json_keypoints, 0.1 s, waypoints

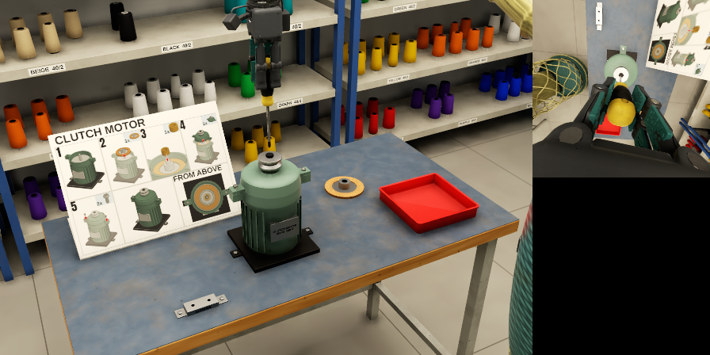R 766 -6 432, 1 0 -100, 83 -56 0, 31. Base. Camera -16 837 882, 59 -63 -52, -74 -67 -3
{"arm": {"points": [765.1, -6.4, 552.0, 744.7, 7.9, 431.8, 787.0, -20.6, 432.1]}, "base": [0.0, 0.0, 0.000]}

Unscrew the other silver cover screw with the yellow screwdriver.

{"arm": {"points": [755.3, -32.8, 552.7, 750.1, -23.8, 432.7, 760.1, -41.1, 432.7]}, "base": [0.4, 0.0, 0.000]}
